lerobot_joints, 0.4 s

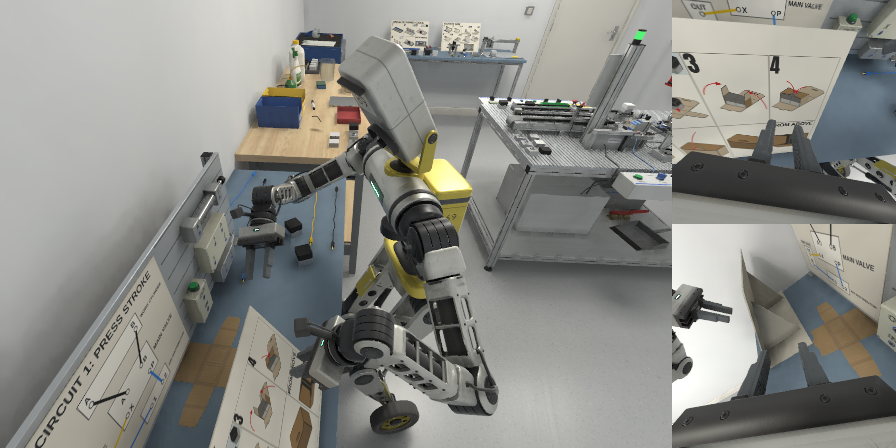R joints 53 15 -52 104 -112 60 13, 435 125 218, 17 85 -50, 86 -37 -34, 40. L joints -7 53 42 128 -98 98 -10, 360 375 216, 54 -29 -79, -48 -88 0, 24. Torso joints 398. Base. Camera 374 718 834, -17 -76 -62, -98 20 2
{"right_j1.pos": 53.3, "right_j2.pos": 14.8, "right_j3.pos": -52.5, "right_j4.pos": 104.3, "right_j5.pos": -112.2, "right_j6.pos": 60.5, "right_j7.pos": 12.8, "right_grip.pos": 36, "left_j1.pos": -7.5, "left_j2.pos": 52.5, "left_j3.pos": 42.0, "left_j4.pos": 128.0, "left_j5.pos": -98.3, "left_j6.pos": 98.3, "left_j7.pos": -10.5, "left_grip.pos": 21, "t1.pos": 397.9, "forward.pos": 0.0, "left.pos": 0.0, "turn_left.pos": 0.0}

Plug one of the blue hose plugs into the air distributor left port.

{"right_j1.pos": 51.0, "right_j2.pos": 31.7, "right_j3.pos": -53.1, "right_j4.pos": 114.8, "right_j5.pos": -114.4, "right_j6.pos": 66.2, "right_j7.pos": 9.8, "right_grip.pos": 36, "left_j1.pos": -7.5, "left_j2.pos": 52.5, "left_j3.pos": 42.0, "left_j4.pos": 128.0, "left_j5.pos": -98.3, "left_j6.pos": 98.3, "left_j7.pos": -10.5, "left_grip.pos": 21, "t1.pos": 397.9, "forward.pos": -0.1, "left.pos": 0.0, "turn_left.pos": 0.0}
